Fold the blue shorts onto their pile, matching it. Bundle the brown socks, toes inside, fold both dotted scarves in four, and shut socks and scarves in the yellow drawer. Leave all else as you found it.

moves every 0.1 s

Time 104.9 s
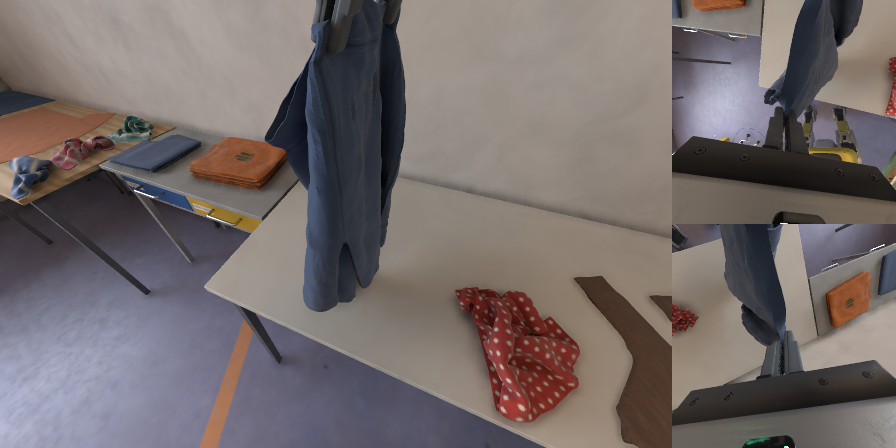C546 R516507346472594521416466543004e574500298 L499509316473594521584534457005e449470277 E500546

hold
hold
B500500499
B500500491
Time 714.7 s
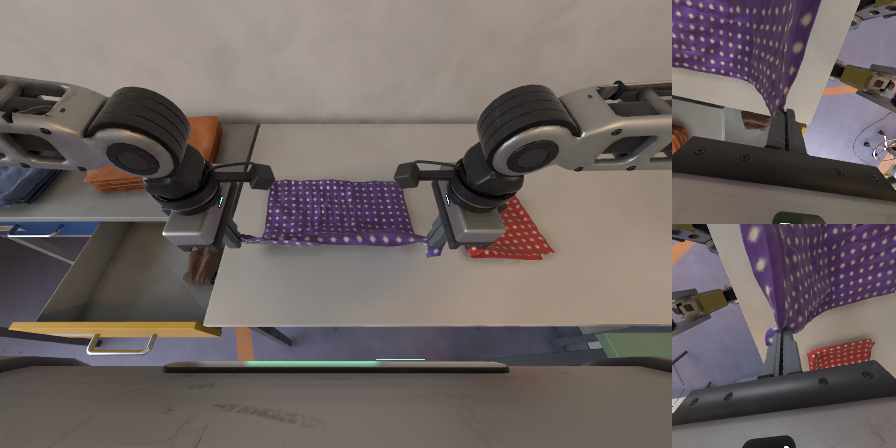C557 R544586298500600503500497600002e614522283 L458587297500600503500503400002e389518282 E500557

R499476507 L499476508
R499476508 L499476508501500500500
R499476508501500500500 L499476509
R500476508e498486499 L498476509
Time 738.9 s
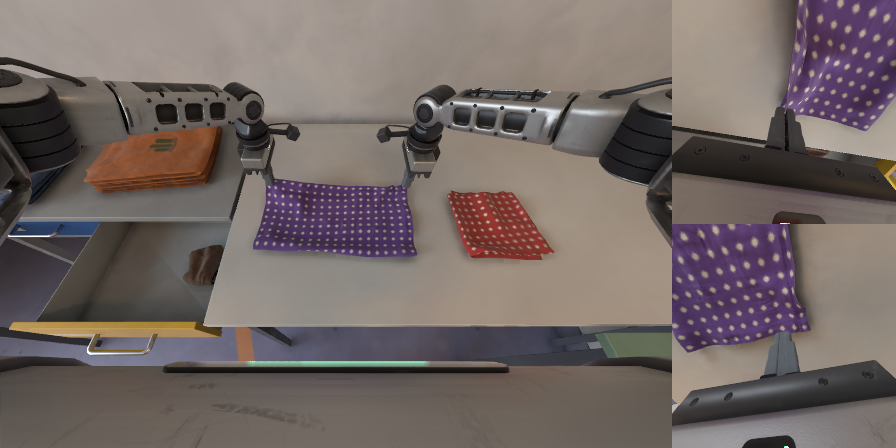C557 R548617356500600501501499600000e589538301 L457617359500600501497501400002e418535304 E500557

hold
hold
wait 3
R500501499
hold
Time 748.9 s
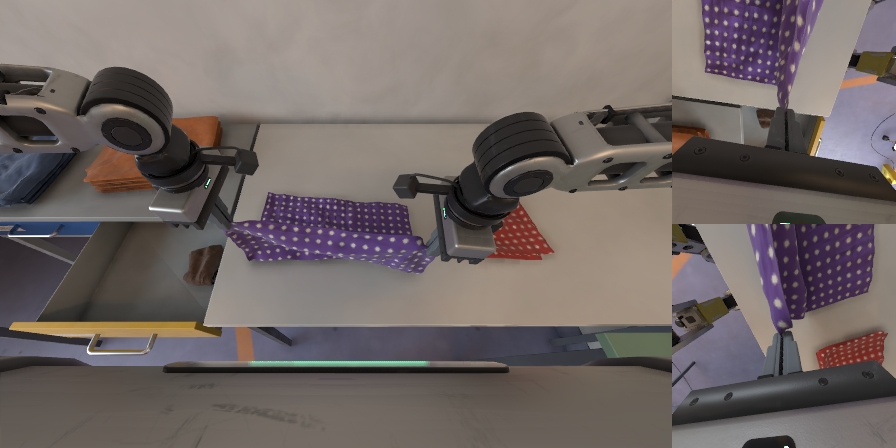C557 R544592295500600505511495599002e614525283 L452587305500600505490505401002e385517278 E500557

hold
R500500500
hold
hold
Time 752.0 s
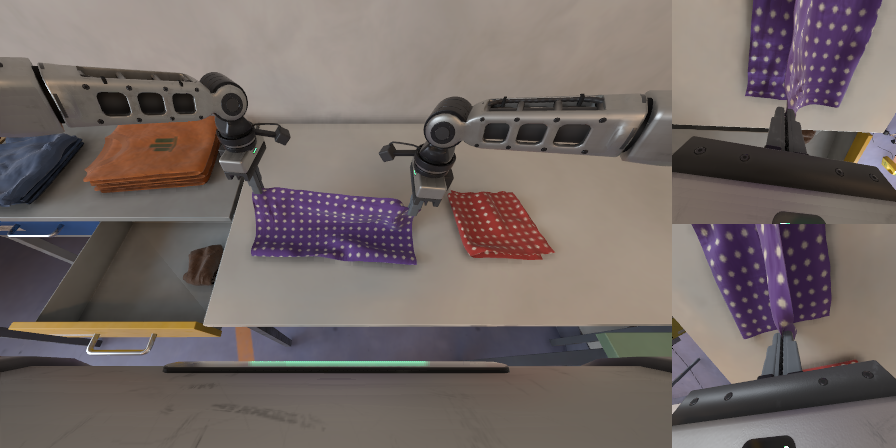C557 R546610329500600492513508599002e602532294 L455608344500600493487493401002e406528298 E500557

R501519515499500500500e489508507 L502522517498500500500
R501519514499500500500e488506507 L502520516499500500500
R500517512499500500500 L501519513499500500500
R500516509499500500500 L500518510499500500500
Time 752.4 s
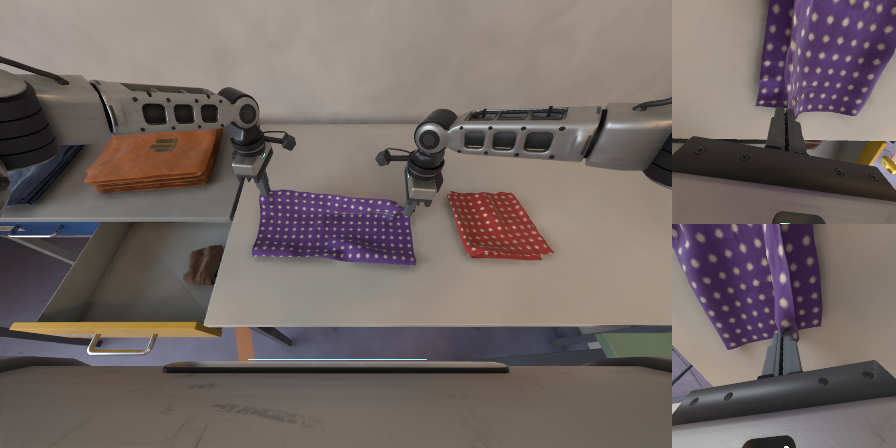C557 R546619335500600490513509599002e597537297 L455618350500600490487490401002e414533302 E500557

R501514509499500500500 L501516509
R501513509 L501515509
R501512508 L501514509499500500500
R500512507 L500513508
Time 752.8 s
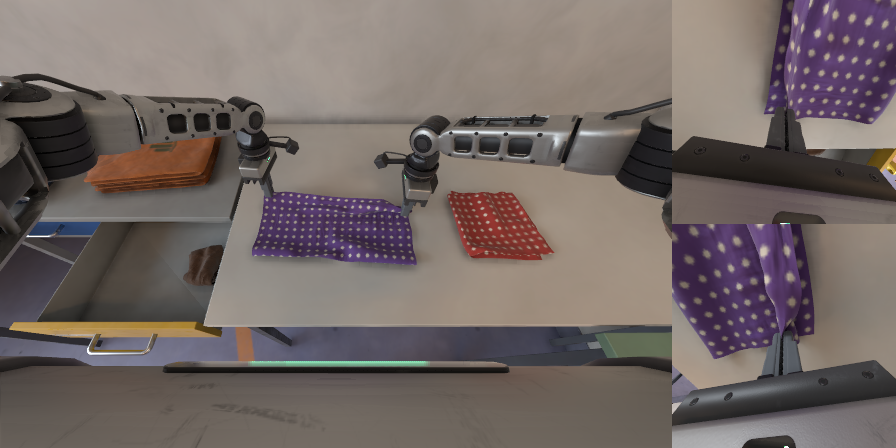C557 R546624338500599489513510599002e594540298 L456623353500599489487489401002e420538304 E500557

R500511506499500500500 L500512506
R500509505 L500511505
R500508504 L500509504
R501506503 L501507503
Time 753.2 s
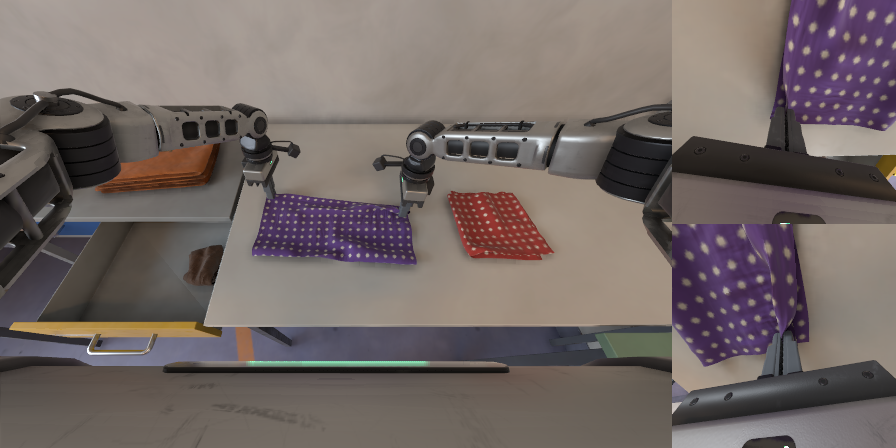C557 R546629341500599488513511599002e591543299 L456628356500599489487489401002e424542305 E500557

R501504502 L500505502499500501500
R500503501 L500503501
R500502500499500500500 L500501500500500500500
R500500500
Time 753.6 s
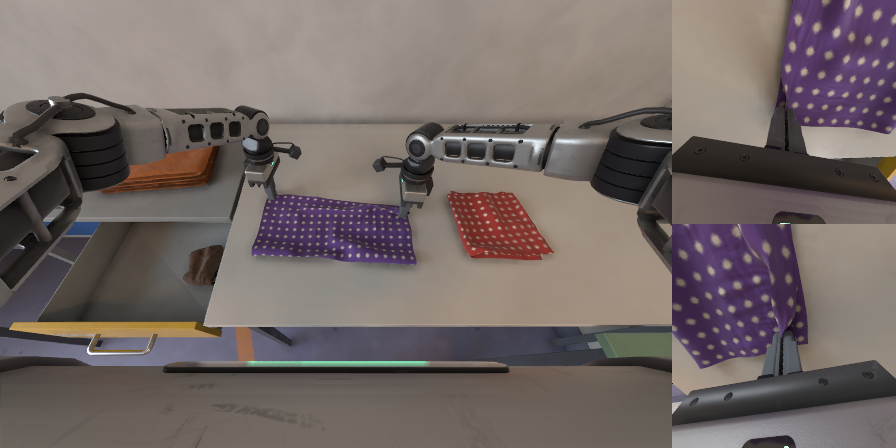C557 R547630341500599488512512598002e590544299 L456630356500599488487488402002e426544305 E500557

hold
hold
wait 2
R500500500500501500510 L500500500500500500505
R500500500500501500505
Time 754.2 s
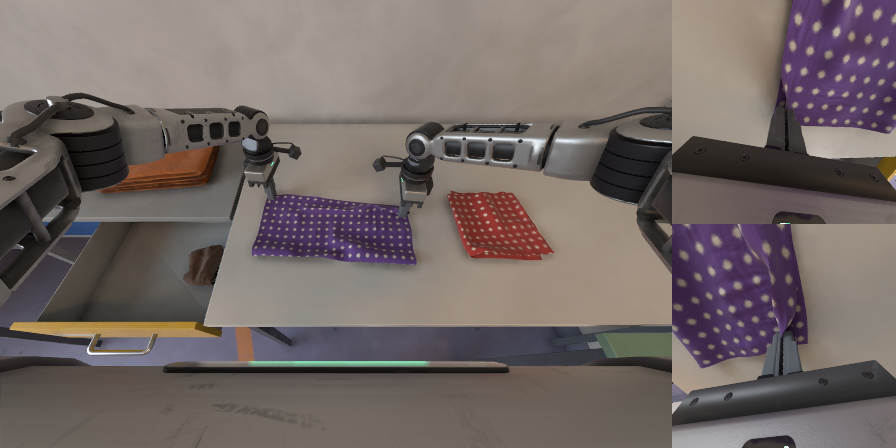C557 R547630341500599488513512598008e590544299 L456629356500599488487489401003e426544305 E500557

R500500499500500500506 L500500500500500500509
hold
hold
hold
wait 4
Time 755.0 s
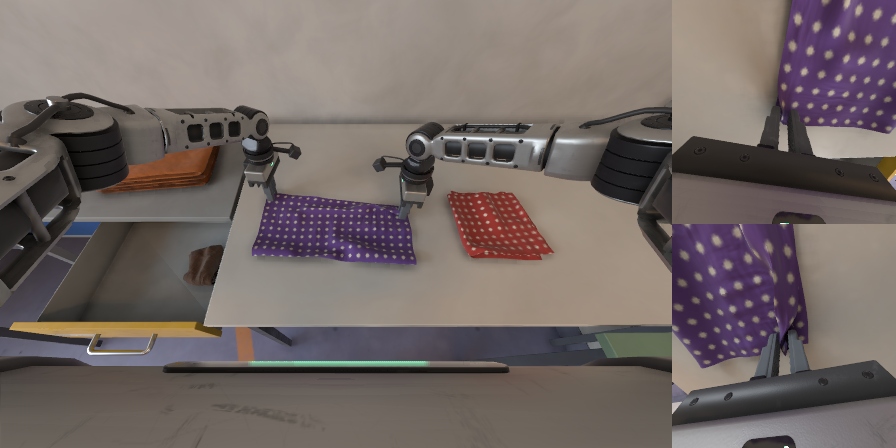C557 R547630341500599488513512598014e590544299 L456629356500599488487489401012e426544305 E500557

R500500499500500500512 L500500500500500500510
hold
hold
hold
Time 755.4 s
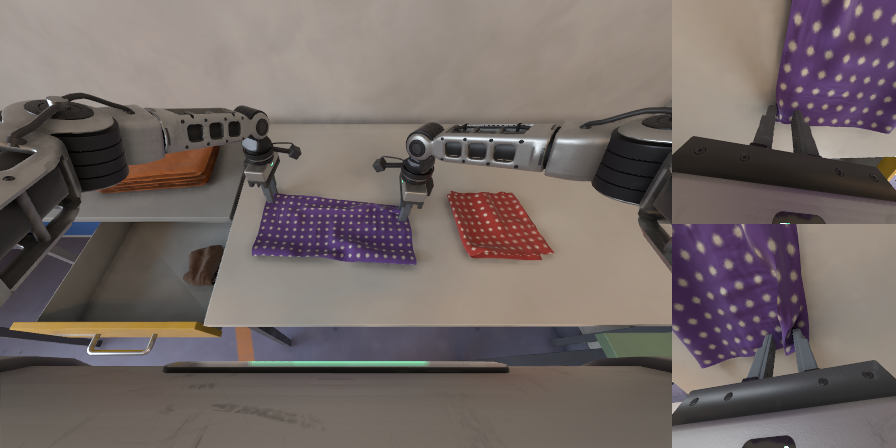C557 R547630341500599488513512598026e590544299 L456629356500599488487489401022e426544305 E500557

R500500500500499500506 L500499500500500500505
R500498500 L500498500500499500500
R500493500501498501500 L500494500501498500500
R500486501502496501500 L500487500501497500500
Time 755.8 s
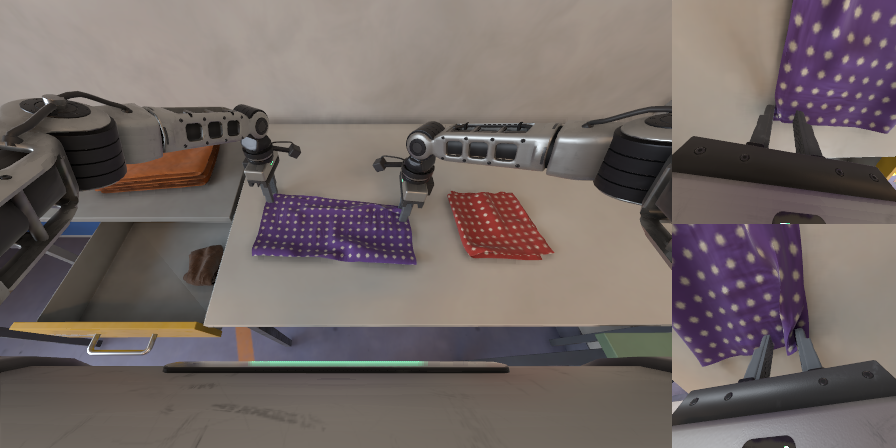C557 R547629340500599488512512599032e591543299 L456629356500599489488489401027e425543305 E500557

R500481501502496500503 L500482499501497500503
R500479501501496500500 L500479499502497500500
R500480501501495501500e506485500 L500479499502497500500
R500483501502495501500e505487500 L500481498501496501500
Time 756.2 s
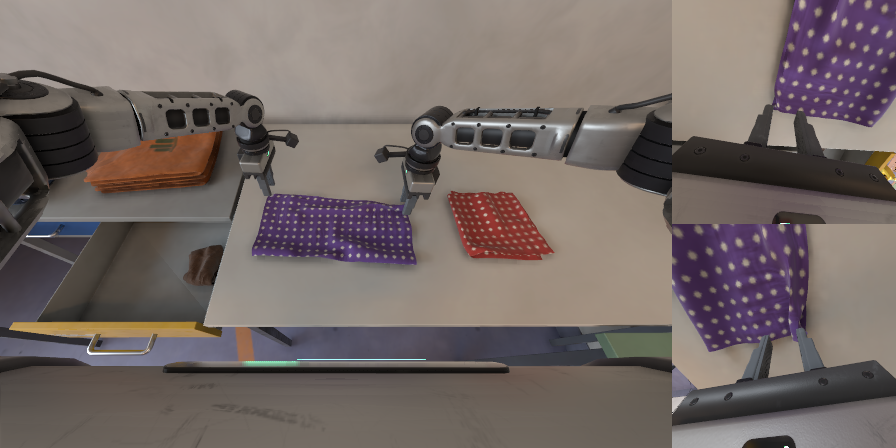C557 R547619341500600491504509600035e594538299 L456619356500600492493492401030e420537304 E500557

R500487501502493500503 L501485497501493500505
R499490502501489500500 L501489496502489499500
R498493503501486501500 L501492493502486499500e488490496
R496494504502485501500 L501491490502484499500
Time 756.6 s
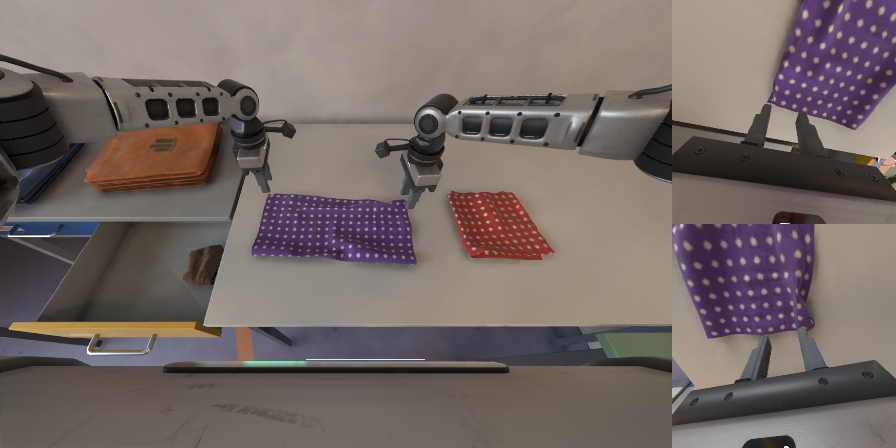C557 R546615342500600493489507599038e595535298 L456614354502600494509494401035e415533303 E500557

R496494504502485500504 L502491487502484499504
R494494505502485500500 L502492485502484499500
R493496505501485501500 L501494482502484499500
R493496506501485501500 L501494480502485499500
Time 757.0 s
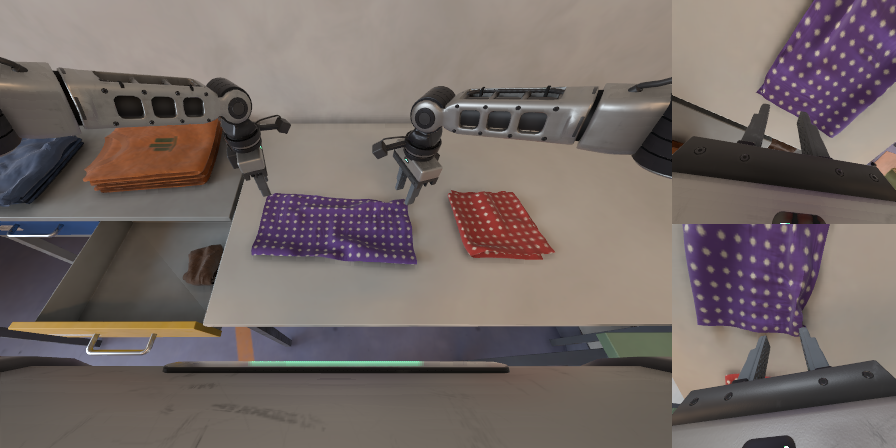C557 R544612344501600496467504594042e593534299 L457610347504600499532497405039e408529299 E500557

R492496506502485501503 L502494478502485498505
R491497507502485500500 L502495476502484498500e484491490
R491498506502486500500 L502497476501485499500
R492499506501488501500 L502498479501487499500
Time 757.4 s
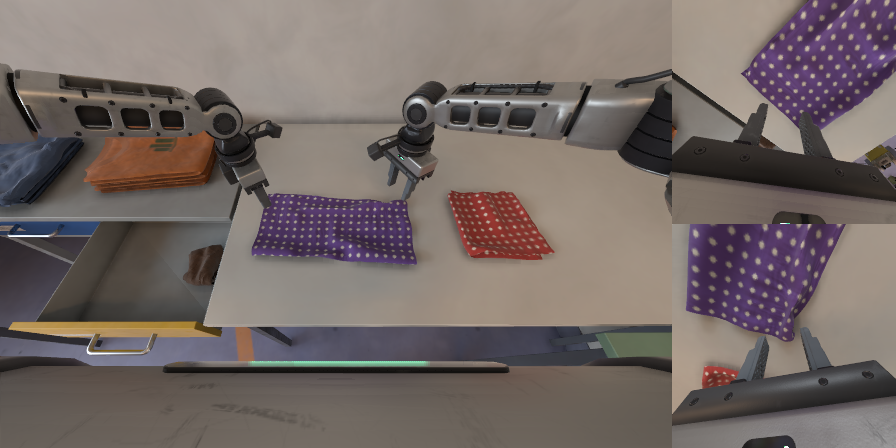C557 R541611346501600498449502586045e591534301 L457609339506600503550499414044e401526295 E500557

R493500505501491501500 L502500482501490499500
R495500503501493500500 L501500487501493500500
R497500502501496500500 L501500492500496500503
hold
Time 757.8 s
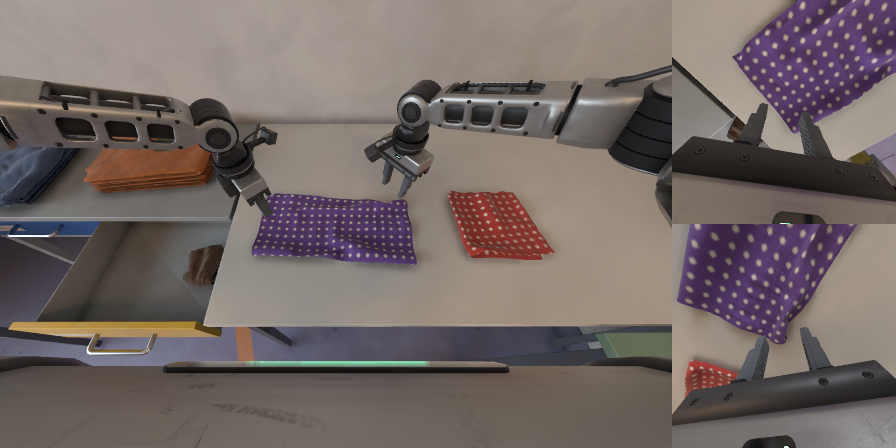C557 R538611348500600500438500578045e589535302 L458608331506600505562500421047e399525293 E500557

hold
hold
hold
hold
R497500500500498500500 L504500498500498500500
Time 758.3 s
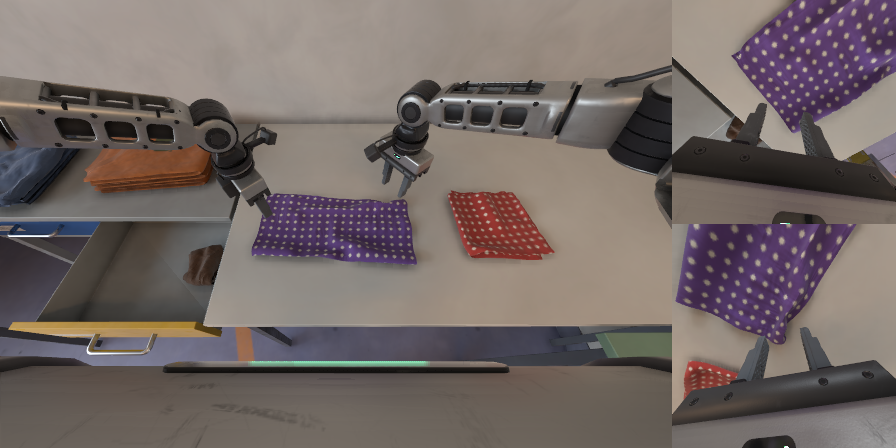C557 R538611348500600500438500578045e589535302 L458608331506600505562500422047e399525293 E500557

R493500500500495500500 L509500495500495500500
R488500500500491500500 L516500491500491500500
R485500500500489500500e489498505 L522501488501489500500
R482501500500487500500e486498506 L526501487501487500500
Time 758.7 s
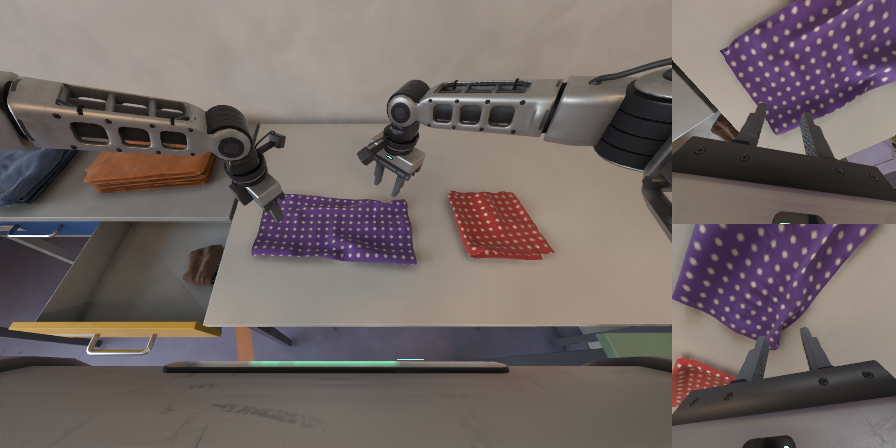C557 R532611348500600500427500569045e585534303 L466609327505600507573501431047e402526295 E500557

R479501500500486500500 L528501486500486499500
R477502500500485500500 L528502486500485499500e518500512
R477502500500485500500 L527503487500485500500
R477502500500485500500 L526503488501485500500
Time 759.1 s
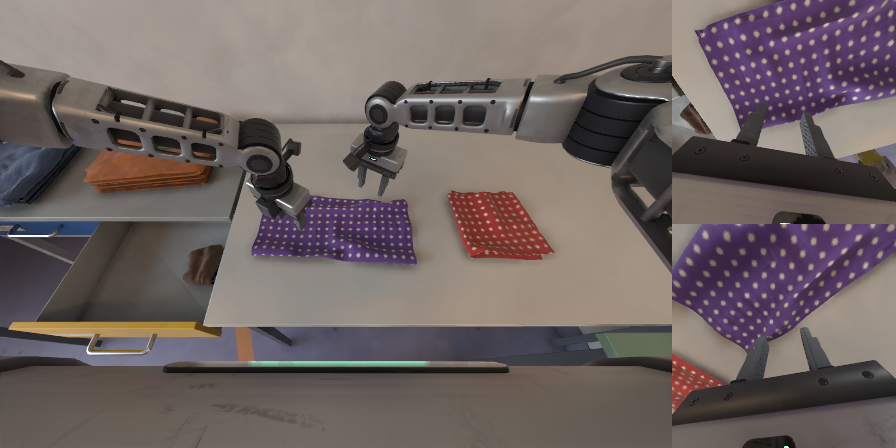C557 R524612348500600500415500553045e578535306 L476609322504600508584500447047e410526300 E500557

R477503500500485500500 L526503489501485499500
R476503500500485500500 L525504490500485499500
R476504499500485500500 L525506490500485500500
R475507499500485500500 L524509491500485500500
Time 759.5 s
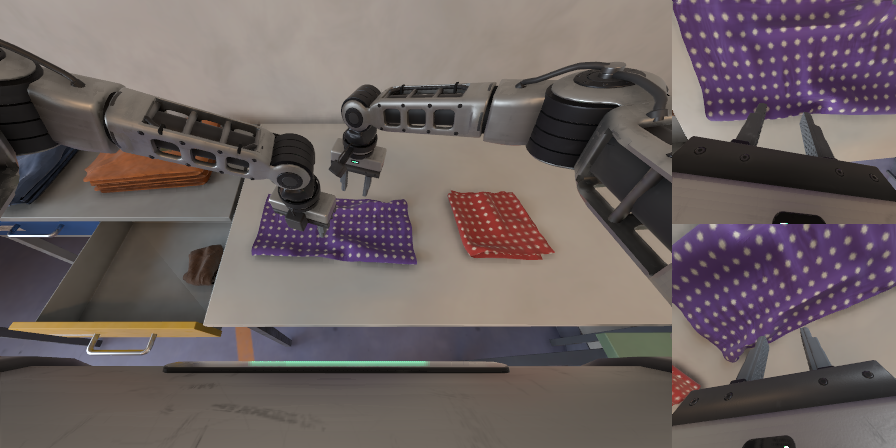C557 R512614348500600500405501530045e569537308 L489612317503599510595501469047e419530305 E500557

R475509499500486501500 L523512492500485499500
R478510499500487501500 L520514494500487499500
R482510499501489500500 L517514495500489500500e519511504
R486508500501492500500 L512511496500492500500e515506503
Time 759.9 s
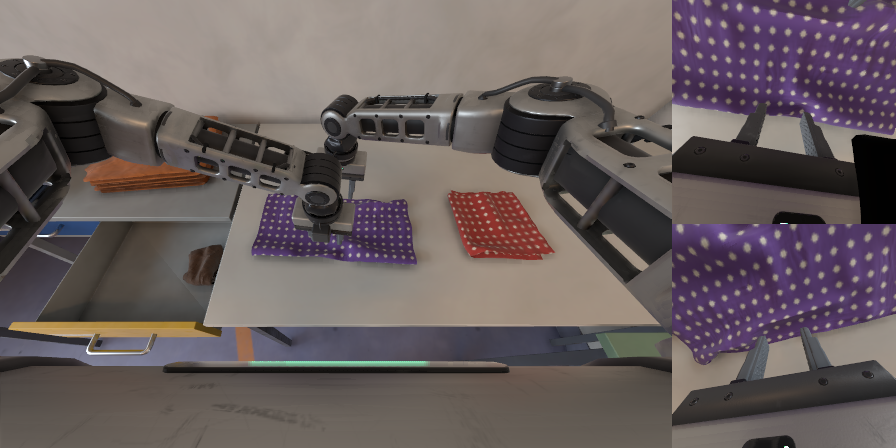C557 R503618348500600500401500512045e560541308 L497617314501600510599500487047e428535307 E500557

R490506500500495500500 L507507497500495500500
R495503500 L504503499500497500500
hold
R500500500
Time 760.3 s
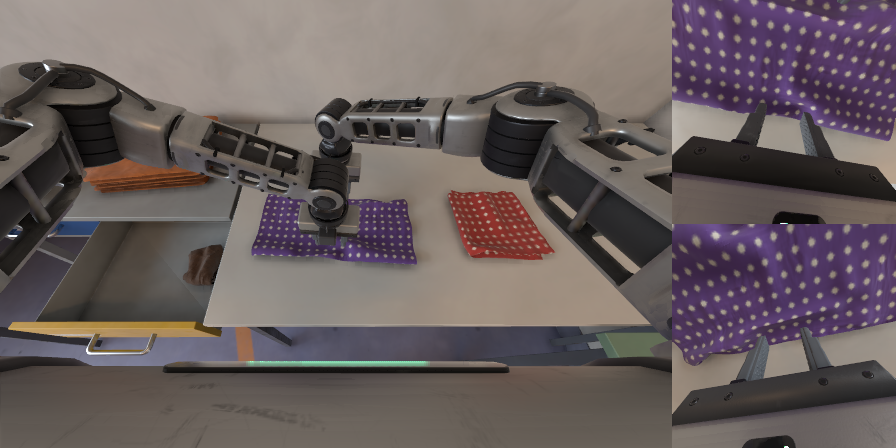C557 R501619348500600500400500509045e557542308 L498619314501599510600500491047e431536308 E500557

hold
hold
R500502500 L500502500
R501504500 L500505500
R501508501 L501508500
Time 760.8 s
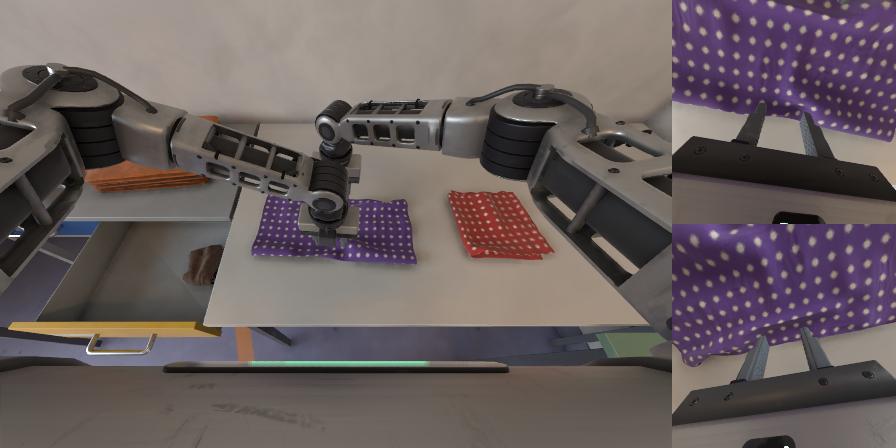C557 R501620348500600500400500509045e557542308 L498620314501599510600500491047e431537307 E500557

R501510501e497502499 L501510500
R501512500 L501512500
R502513501 L502513500
R502514501 L502514500
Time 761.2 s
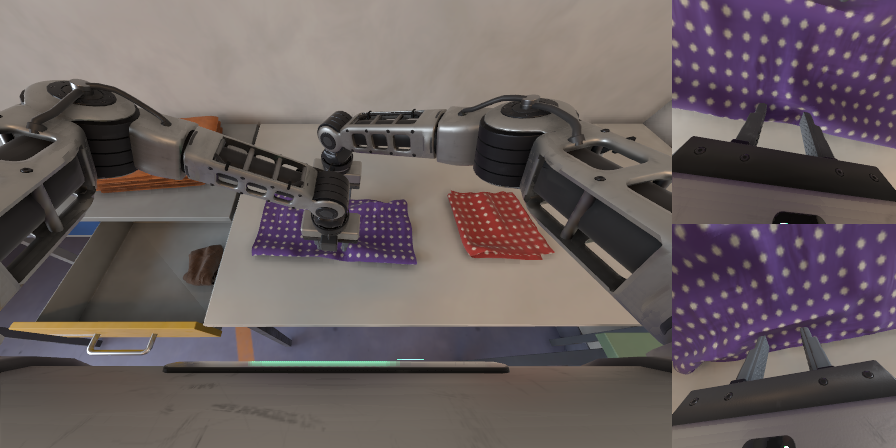C557 R502626348500600500400500509045e556545307 L499626314501600510600500491047e433540307 E500557

R502513501 L502513501
R501512500 L501511501
R501510500 L501509500
R501507501 L501507500
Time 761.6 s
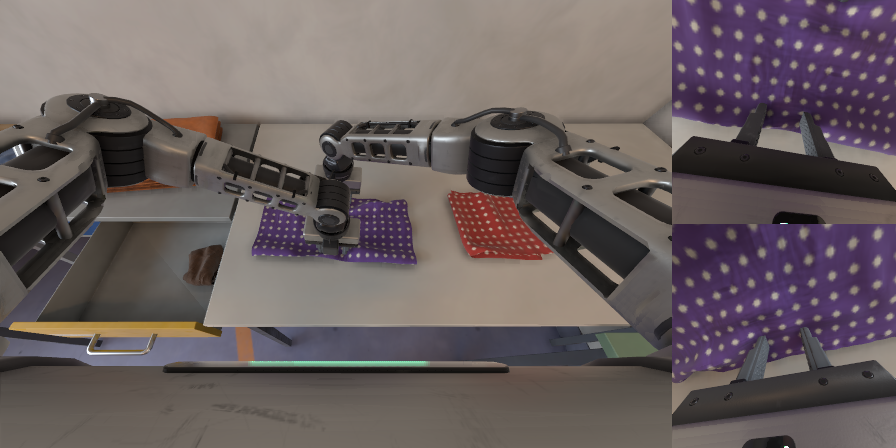C557 R503630348500600500400500509045e554548306 L500630314501599510600500491047e434544307 E500557

R500505500 L501505500500500500497
R501504500 L501503500500500500509
L500503500
hold
hold
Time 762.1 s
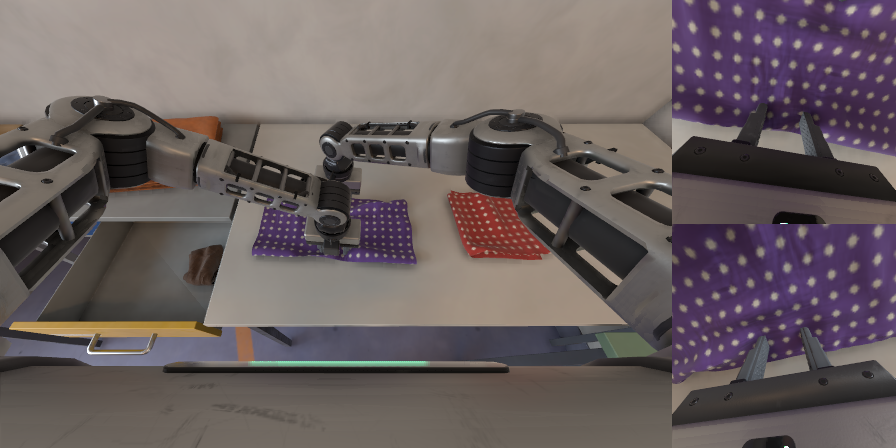C557 R503631349500600500400500509045e554548306 L500630314501599510600500491046e435544307 E500557

hold
hold
R500504500500500500496 L499503500500500500494
hold
hold
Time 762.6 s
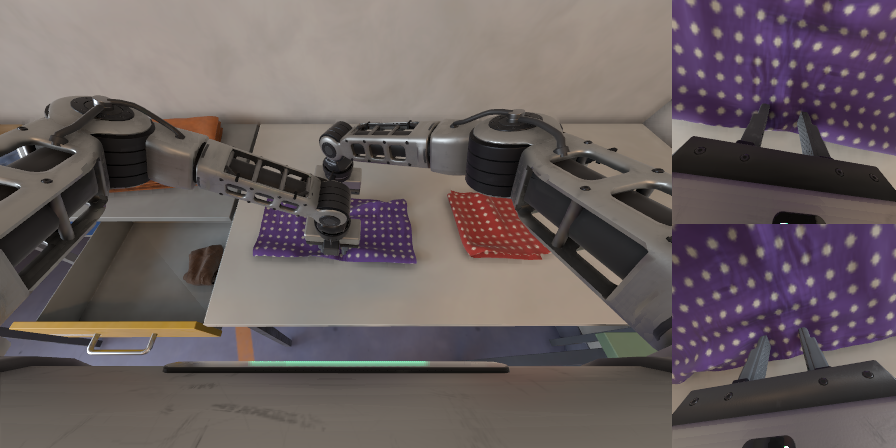C557 R502630349500600500400500509041e554548306 L500630314501599511600500491040e435544307 E500557

hold
R501504500499500500495 L499503500499500500496
hold
L499503500500500500500
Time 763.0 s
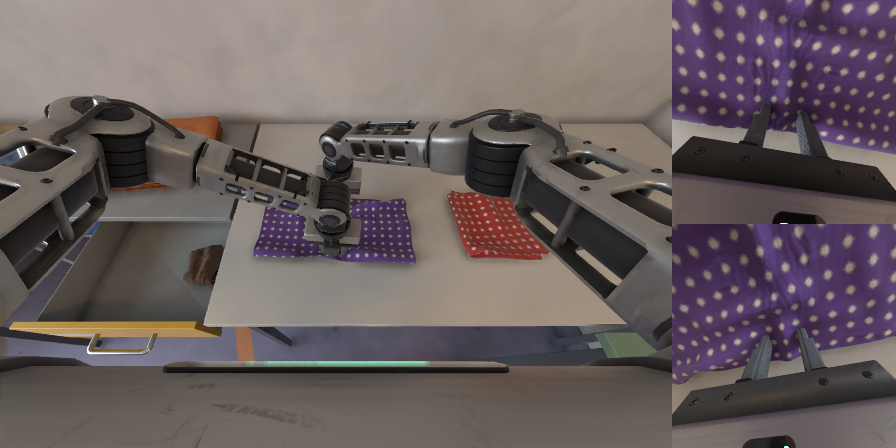C557 R503630349500600500400500509036e554548306 L500630314501599510600500491036e435544307 E500557

hold
R501504500500500500495 L499503500500500500495
hold
hold
hold
